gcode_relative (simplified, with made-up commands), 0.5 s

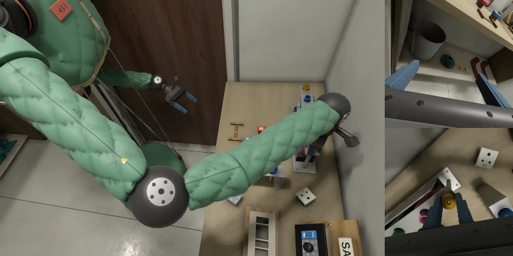R 887 -251 944, 0 -1 -100, -51 -86 1, 25. L 397 129 756, 79 -43 -44, -31 -89 33, 110. Base. Camera 640 -683 1693, -19 57 -80, 98 8 -17

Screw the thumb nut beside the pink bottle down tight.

T1 G91 G1 X0.3 Y-0.4 Z0.2 A0.5 B-0.2 C-31.0 S17.5
